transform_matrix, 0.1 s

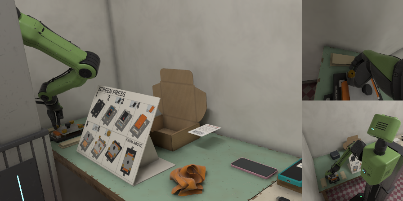R 285 -408 49, -2 2 -100, 73 -68 -2, 27, tips 14 26 124, 24 68 125, 6 68 125, -10 40 63. Base. Camera -1096 344 528, 66 -70 -26, -74 -66 -10
matrix: 0.683 0.731 -0.016 0.285 0.731 -0.682 0.019 -0.408 0.003 -0.025 -1.000 0.049; gripper: 0.027; thumb: 0.014 0.026 0.124; index: 0.024 0.068 0.125; middle: 0.006 0.068 0.125; ring: -0.010 0.040 0.063
base: 0.000 0.000 0.000

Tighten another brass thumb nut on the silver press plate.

matrix: 0.683 0.731 -0.015 0.285 0.731 -0.682 0.019 -0.407 0.003 -0.024 -1.000 0.049; thumb: 0.015 0.026 0.124; ring: -0.010 0.040 0.066
